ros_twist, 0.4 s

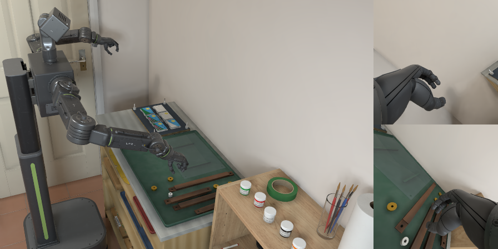R 448 -582 969, 6 -8 -99, 100 3 6, 28, tips 12 19 104, 20 60 106, 5 60 105, -9 34 56, -18 33 51. L 462 388 1157, 42 4 -91, -90 -8 -42, 28, tips 13 -19 104, 20 -59 105, 5 -60 106, -8 -34 56, -18 -33 50. Base. Camera -138 -1743 2000, 40 75 -52, 90 -44 6

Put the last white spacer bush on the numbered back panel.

right_twist: {linear: {x: -0.053, y: -0.018, z: -0.003}, angular: {x: 0.13, y: 0.08, z: -0.02}}
right_gripper: {position: 0.028}
right_thumb: {thumb_x: 0.000, thumb_y: 0.000, thumb_z: 0.000}
right_index: {index_x: 0.000, index_y: 0.000, index_z: 0.000}
right_middle: {middle_x: 0.000, middle_y: 0.000, middle_z: 0.000}
right_ring: {ring_x: 0.000, ring_y: 0.000, ring_z: 0.000}
right_little: {little_x: 0.000, little_y: 0.000, little_z: 0.000}
left_twist: {linear: {x: 0.000, y: -0.001, z: 0.000}, angular: {x: 0.00, y: 0.00, z: 0.00}}
left_gripper: {position: 0.028}
left_thumb: {thumb_x: 0.000, thumb_y: 0.000, thumb_z: 0.000}
left_index: {index_x: 0.000, index_y: 0.000, index_z: 0.000}
left_middle: {middle_x: 0.000, middle_y: 0.000, middle_z: 0.000}
left_ring: {ring_x: 0.000, ring_y: 0.000, ring_z: 0.000}
left_little: {little_x: 0.000, little_y: 0.000, little_z: 0.000}
cmd_vel: {linear: {x: 0.000, y: 0.000}, angular: {z: 0.000}}
